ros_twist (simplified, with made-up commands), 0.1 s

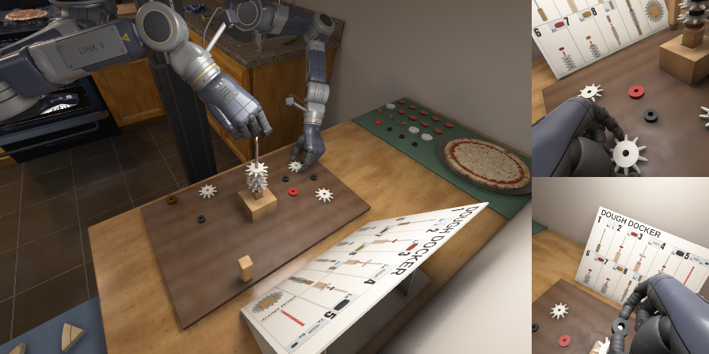R 520 -9 285, -6 41 -91, 99 14 0, 8, tips 17 30 107, 18 61 109, 6 45 63, -10 42 56, -22 42 51. L 447 194 33, -9 -40 -91, -97 23 0, 31, tips 15 -15 125, 15 -78 126, 6 -43 74, -10 -40 66, -21 -39 59. Base. Camera 878 -225 584, -57 39 -72, 55 84 2

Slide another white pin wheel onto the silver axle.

right_twist: {linear: {x: 0.001, y: -0.001, z: -0.007}, angular: {x: 0.00, y: 0.00, z: 0.00}}
right_gripper: {position: 0.000}
right_thumb: {thumb_x: 0.000, thumb_y: 0.000, thumb_z: 0.000}
right_index: {index_x: 0.000, index_y: 0.000, index_z: 0.000}
right_middle: {middle_x: 0.000, middle_y: 0.000, middle_z: 0.000}
right_ring: {ring_x: 0.000, ring_y: 0.000, ring_z: 0.000}
right_little: {little_x: 0.000, little_y: 0.000, little_z: 0.000}
left_twist: {linear: {x: 0.000, y: 0.000, z: 0.000}, angular: {x: 0.00, y: 0.00, z: 0.00}}
left_gripper: {position: 0.031}
left_thumb: {thumb_x: 0.000, thumb_y: 0.000, thumb_z: 0.000}
left_index: {index_x: 0.000, index_y: 0.000, index_z: 0.000}
left_middle: {middle_x: 0.000, middle_y: 0.000, middle_z: 0.000}
left_ring: {ring_x: 0.000, ring_y: 0.000, ring_z: 0.000}
left_little: {little_x: 0.000, little_y: 0.000, little_z: 0.000}
cmd_vel: {linear: {x: 0.000, y: 0.000}, angular: {z: 0.00}}
